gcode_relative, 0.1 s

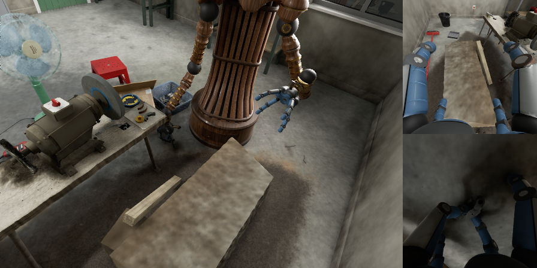R 290 -445 18, 0 0 -100, 79 -61 0, 14, tips 0 -17 178, 116 0 176, 1 16 178, -117 0 177. L 643 196 759, 66 -56 -50, -13 -74 66, 195, tips 0 110 179, 110 0 179, 0 -110 179, -110 0 179. Base. Camera 1574 -77 1474, -70 -4 -72, -17 98 11

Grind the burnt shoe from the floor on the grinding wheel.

T1 G91 G1 X0.4 Y0.0 Z2.3 A0.0 B0.0 C0.0 S0.0
